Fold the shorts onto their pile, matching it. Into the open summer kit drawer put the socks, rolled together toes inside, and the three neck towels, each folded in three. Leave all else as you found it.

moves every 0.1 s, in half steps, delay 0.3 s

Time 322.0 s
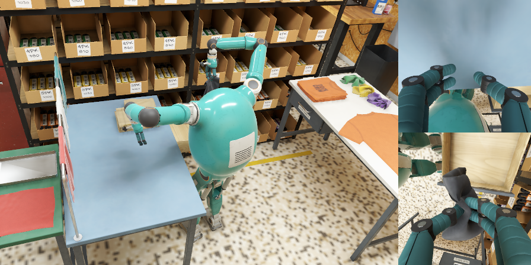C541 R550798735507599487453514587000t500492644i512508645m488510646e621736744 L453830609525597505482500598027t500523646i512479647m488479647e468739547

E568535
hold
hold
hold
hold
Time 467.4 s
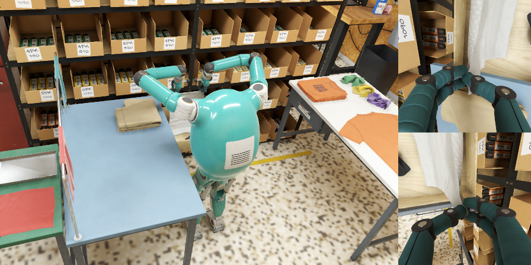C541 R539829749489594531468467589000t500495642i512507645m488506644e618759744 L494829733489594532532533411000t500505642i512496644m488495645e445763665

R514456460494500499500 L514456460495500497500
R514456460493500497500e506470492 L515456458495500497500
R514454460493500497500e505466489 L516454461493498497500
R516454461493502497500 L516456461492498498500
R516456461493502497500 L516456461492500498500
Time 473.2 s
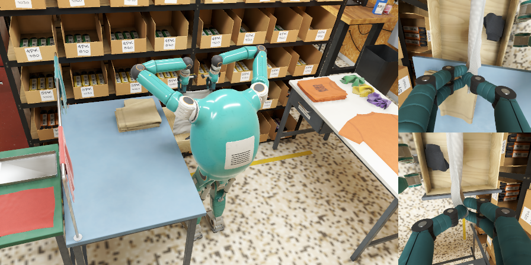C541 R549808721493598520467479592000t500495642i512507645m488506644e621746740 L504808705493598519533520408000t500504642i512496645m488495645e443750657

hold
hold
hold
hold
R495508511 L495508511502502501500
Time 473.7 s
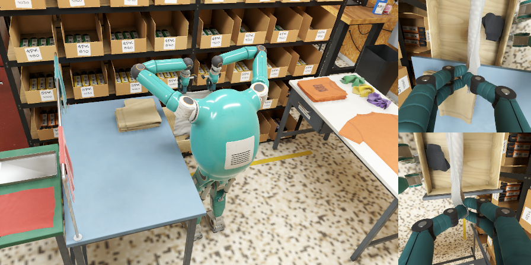C541 R549808721493598520467479592000t500495642i512507645m488506644e621746740 L504808705493598519533520408000t500504642i512496645m488495645e443750657

R491514520 L493514521
R490518526501500503500 L490518526502500501500
R490516526 L490516526
R493516525 L491516524502500501500
R491516524502498501500 L491516524
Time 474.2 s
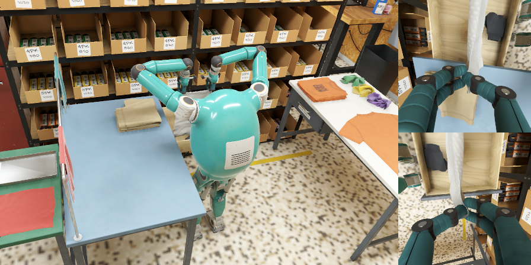C541 R549810723493598520467479592000t500495642i512507645m488506644e621748741 L503810707493598520532521408000t500504642i512496645m488495645e443751658

R490516526504498502500 L491516524504500502500
R490516526504500502500 L490516526504500500500
R490516526e497504503 L490516526504500500500
R491516524504500502500 L488516525504500502500
R490514526505500503500 L489516524504500502500
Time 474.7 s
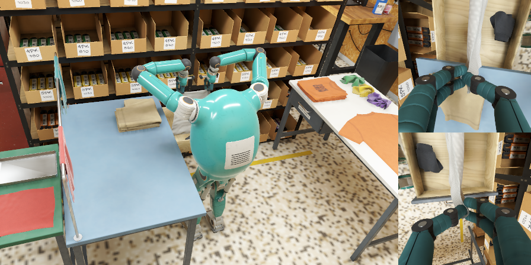C541 R546815731492597521467477591000t500495642i512507645m488506644e621752742 L501814715492597522532523408000t500504642i512496645m488495645e443755660

R490514526 L490514526505500503500
R491516524504500502500 L493516525
R493516525 L491518524504502502500
R492520523504500502500 L492518523
R493522521504500502500 L492522523504500502500e506506507
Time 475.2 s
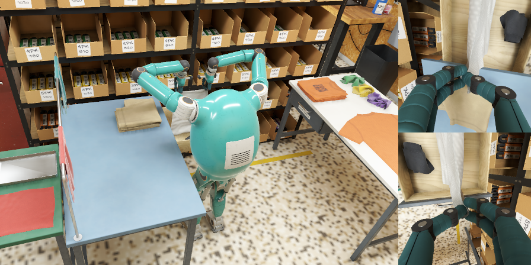C541 R543819738490597524467474591000t500495642i512507645m488506644e620754743 L498819722491596525532527409000t500504642i512496645m488495645e444759662

R493522521504500502500 L493524521505500503500
R493522521505500503500 L493522521506500501500
R493526519 L492524518504500500500
R493522521504500502500 L491522520504500502500
R493522521504500500500 L493522521504500502500
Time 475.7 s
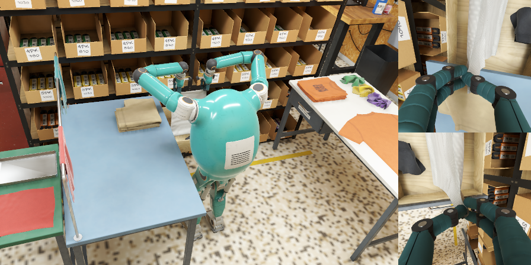C541 R541824744489596528468470590000t500495642i512507645m488506644e620758744 L496824728489595529531531410000t500505642i512496645m488495645e445761664

R493524521504500500500 L493524521504500502500
R491524520505500503500 L493524521504500502500
R493522521 L493522521504500502500
R493522519504500502500 L493522519505500503500
R493522521504500502500 L493524519
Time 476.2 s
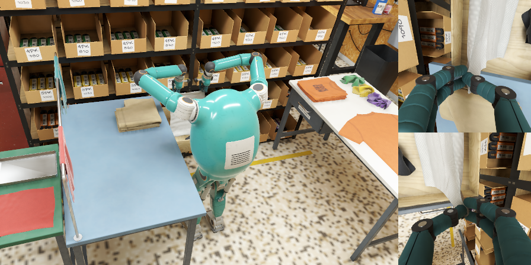C541 R539831750489594531468467589000t500495642i512507645m488506644e618762744 L494831734489594532531534411000t500505642i512496645m488495645e445766666

R493524521504500502500 L491524520504500500500
R493524521505500503500 L491522520504502500500
R493524519 L493524521504502502500
R493522519504500502500 L493522521505500503500
R493524521505500503500e493508501 L493522519505500503500
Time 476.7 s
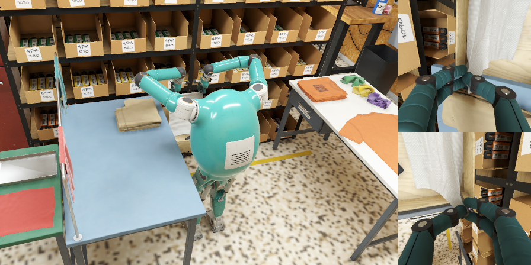C541 R537836755487593534468464588000t500495642i512507645m488506644e617765745 L492836739487593535531537412000t500505642i512496645m488495645e446769667

R493524521505500503500 L493524519505500503500
R492522518 L493524521
R493524519504500502500 L493522521504500500500
R493524521505500503500 L493522521506500501500
R493524521505500503500 L492524518505500503500e507510508
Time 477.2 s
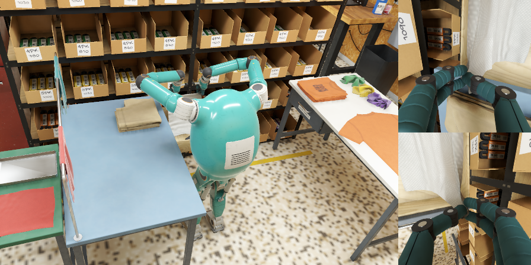C541 R535843761486591538469459586000t500495642i512507645m488506644e615770745 L490843745486591539530541414000t500505642i512496645m488495645e448774670

R493522519 L493524519505500503500
R493522519504500502500 L493522519505500503500
R493524519505500503500 L493524521504500502500
R493524521506500501500 L493524521504500502500
R493524521505500503500 L493524519505500503500
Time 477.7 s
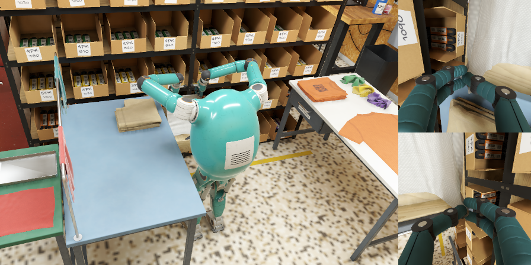C541 R533849766485590541470456585000t500495642i512507645m488506644e613773745 L488849750485589542530545416000t500505642i512496644m488495645e449777671

R493524521505500503500 L492524518505500503500
R493524519504500502500 L493524521504502500500
R493520519504500502500 L493522519504502500500
R495512511 L495514511504500502500
R498504504
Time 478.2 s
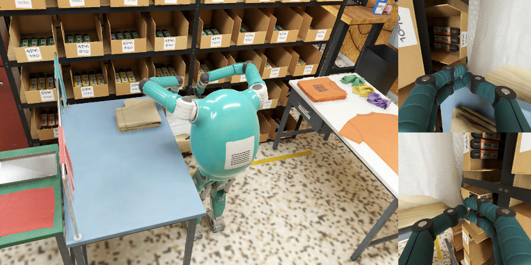C541 R531856772483588545470452582000t500495642i512507645m488506644e611778745 L486855755483587546529549418000t500505642i512496644m488495645e451782673

hold
hold
hold
hold
hold
hold
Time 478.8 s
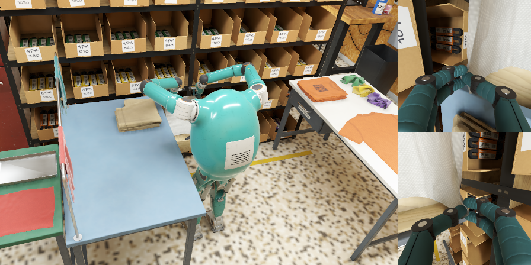C541 R530858774483587547471450582000t500495642i512507645m488506644e610780745 L485858758483586548529551419000t500505642i512496644m488495645e452785673

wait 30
R503512493502500501500 L503512493
R507526485504500500500 L504524486502500501500
R508532482504500500500e498514499 L506530483504500502500
R506528483504500502500 L506528483504500502500
R506528483505500503500 L506528483504500502500
R507530481 L507530481504500500500e498514495
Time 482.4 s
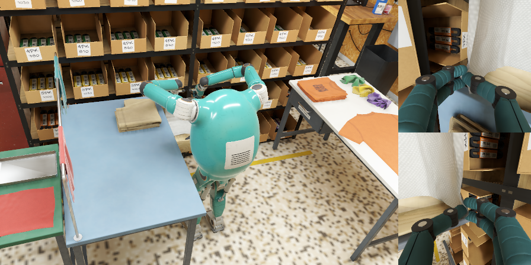C541 R531863772483586549471448580000t500495642i512507645m488506644e610783745 L486863756483586549528552419000t500505642i512496644m488495645e452787672

R507528481504500502500 L507528481504500500500
R507526479504500502500 L507524481504500502500
R508528477504500500500 L508528477504500502500
R508524477506500501500 L508526477505500503500
R510524478 L508524477
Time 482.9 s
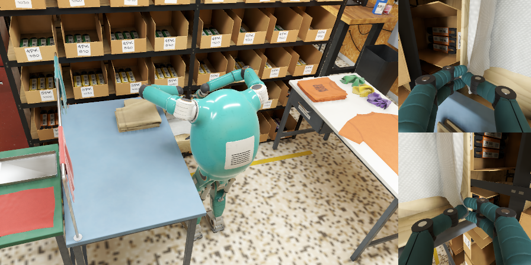C541 R533870767481583552472445578000t500495642i512507645m488506644e611788744 L487870751482584552528555421000t500505642i512496644m488495645e451791671

R509524476504500502500 L509524476504500502500
R509524476504500502500 L509524476504500502500
R509522476504500502500e500516496 L508524473504500502500
R509520476504500502500e497514497 L509522476506500501500
R509522476505500503500 L509522476
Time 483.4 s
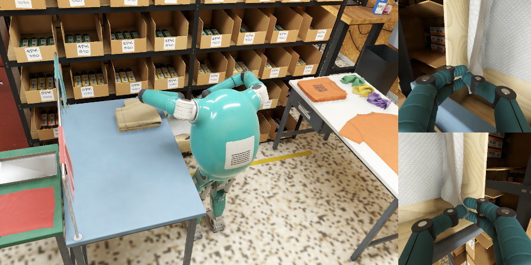C541 R535876762481581555472442576000t500495642i512507645m488506644e611793743 L489876745480581555527558423000t500505642i512496644m488495645e450796668

R509524476 L509524476504500502500
R509522476504500502500 L509520476505500503500
R509522476504500502500 L510522474e502518492
R509522476504500502500 L509522476504500502500e502516492
R509522476504500502500 L509522476504500502500e502520490
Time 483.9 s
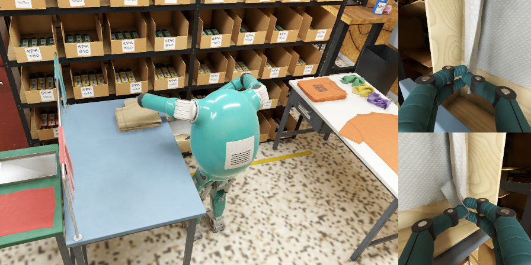C541 R538883754479578558473438574000t500495642i512507645m488506644e611800742 L492882738479578558527562426000t500505642i512496644m488495645e450804664

R510522474504500500500 L510524474504500502500e501522487
R510524474504500500500 L509522476504500502500
R509522476505500503500 L509522476504500502500
R509522476 L510522474504500502500
R509520476504500502500e495520491 L510522474504502502500
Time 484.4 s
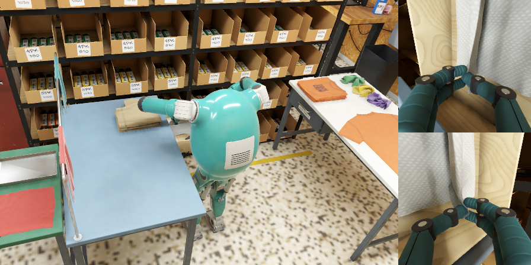C541 R540889748478576561474435571000t500495642i512507645m488506644e611806739 L494888731478576561526565428000t500505642i512496644m488495645e451809662

R508520473e493520490 L507520475504502502500
R509520471504500502500e496522489 L508520473504500500500
R510520474 L510520474504500500500
R510520474504500502500 L511522472504500502500
R510520474 L510520474
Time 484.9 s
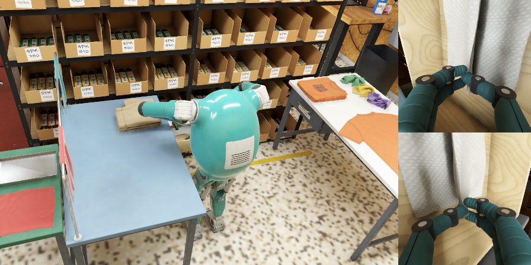C541 R542894741477573564475432569000t500495642i512507645m488506644e610812737 L497894725477574564525568431000t500505642i512496644m488495645e451815658

R510520474504500500500 L510520474504500502500e506518492
R509520476 L510520474
R509520476502500501500 L509520476504500502500
R507512485 L504512486
hold
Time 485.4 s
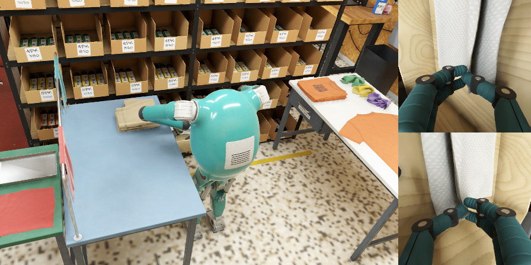C541 R545899734476571566475430567000t500495642i512507645m488506644e610818734 L499899718476572566524570432000t500505642i512496644m488495645e452820655

L500500500
hold
hold
hold
hold
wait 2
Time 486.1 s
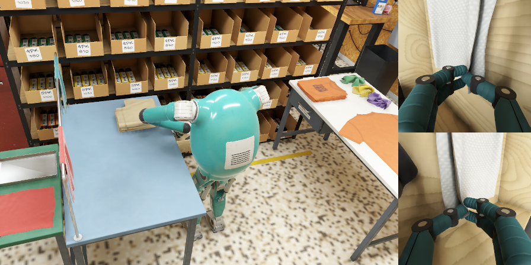C541 R546901732476571566476430567000t500495642i512507645m488506644e610821732 L500901716476571566524571433000t500505642i512496644m488495645e453822654

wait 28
R501502494 L503502495498500499500
R503502488 L504504486
R505502485498502499500e495502497 L506504483498500499500
R504502486 L507504485
R502502492 L504502491498500499500
L502502496
hold
hold
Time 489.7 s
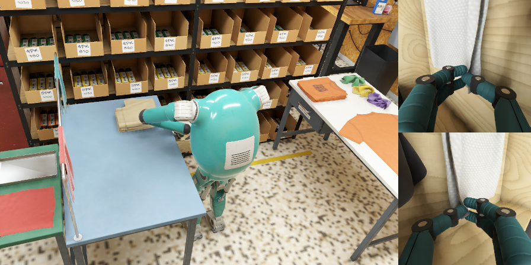C541 R547902729477572566476430567000t500495642i512507645m488506644e610822731 L501902712476572565524570432000t500505642i512496644m488495645e453823652

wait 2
R500498500t500517491i500485493
R500498500497500501500t500510495i500491496m500492496 L501498498t500489494i500508496m500509496
R500498500t500496501i500503500m500504500 Lt500504500i500495500m500496500
R501496498498498499500t500486503i500511501m500512502 L500498500t500514503i500486502m500487502
Rt500484504i500512502m500513502 L500498500498500499500t500516503i500485502m500485502
R500498500498500499500i500511502m500511502 Lt500514503i500487502m500487502
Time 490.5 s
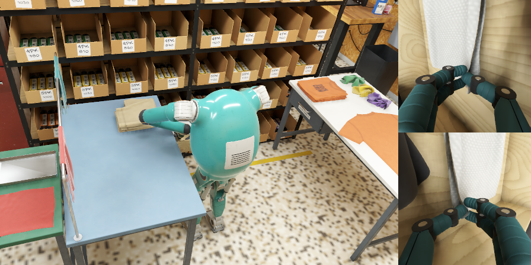C541 R547902729477572565476431568000t500495642i512507645m488506645e610822731 L501902712477572565524569432000t500505643i512496644m488495645e453823652

R500498500t500495501i500505501m500505501 L501498498t500506501i500494501m500494501
L501498498i500498500m500499500
R501498498 L500498500
Lt500499500i500501500
R500500500
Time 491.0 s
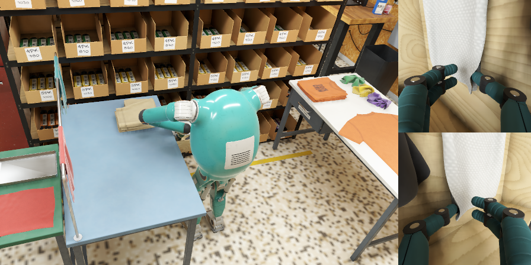C541 R547901728477573564475432569023t500479646i512519647m488519647e610821732 L502901712477573564525568431023t500521645i512480647m488480647e453823652

hold
R502500496498500499500 L500498496498500499500
R507496481488500497500 L505494480489500495500e491486505
R513488466479500493500 L511488466479500493500e486476507
R512472475477500492500 L508472473477500492500e484468510
R506458487479500493500 L504458486479500493500e483460514
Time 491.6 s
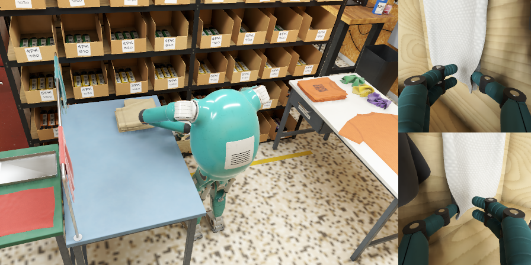C541 R547901727477574563475433570022t500480645i512519647m488519647e611821732 L502901711477574563525567430022t500520645i512481647m488481647e452822653

R502450496481500493500 L501450498481500493500e484456517
R500448500484500492500 L502448501483500494500e484454517
R497446505487500494500 L497446505486498496500e486454516
R496446509489500495500 L496448509488498497500
R493448515488500497500 L495448515488500497500
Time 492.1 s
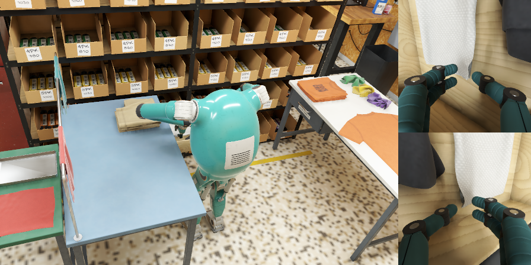C541 R549891722482586548471449581022t500480645i512519647m488519647e613811738 L503891706483586548529551419022t500520645i512481647m488481647e447811656

R494450517491500496500e505452518 L494448517491500496500
R493448519493500497500e503452517 L493448519493500497500
R494448517493500497500e505454513 L493448519493500497500
R494450517493500497500e508456512 L493448519490500498500
R493448519493500497500 L493448519492500498500
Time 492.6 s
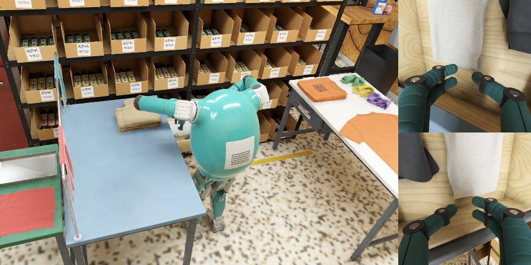C541 R548877725486591539469458586022t500480645i512519647m488519647e615798742 L502877709486591540531542415022t500520645i512481647m488481647e444799659

R493450519493500497500 L493450519493500497500
R491450520494500499500 L492450518495500497500
R493452521496500498500 L491450520
R492452523 L492452523e500462509
R491452524 L491452524
